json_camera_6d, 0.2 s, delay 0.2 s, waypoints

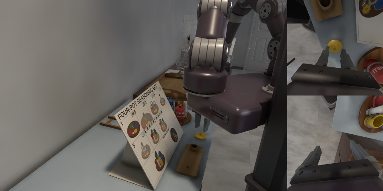R 438 -75 1234, -1 93 37, -100 -2 1, 94. L 285 154 1034, -1 93 36, -67 -27 69, 38. Base. Camera 582, 1 -93 -37
{"right": {"position": [0.438, -0.075, 1.234], "rotation": [-0.015, 0.366, -0.930, -1.000, -0.017, 0.009], "gripper": 0.094}, "left": {"position": [0.285, 0.154, 1.034], "rotation": [-0.741, 0.232, -0.630, -0.671, -0.274, 0.689], "gripper": 0.038}, "base": [0.000, 0.000, 0.000]}

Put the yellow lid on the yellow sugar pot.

{"right": {"position": [0.438, -0.075, 1.235], "rotation": [-0.027, 0.368, -0.929, -1.000, -0.014, 0.023], "gripper": 0.094}, "left": {"position": [0.287, 0.177, 1.044], "rotation": [-0.739, 0.233, -0.632, -0.673, -0.274, 0.687], "gripper": 0.038}, "base": [0.000, 0.000, 0.000]}
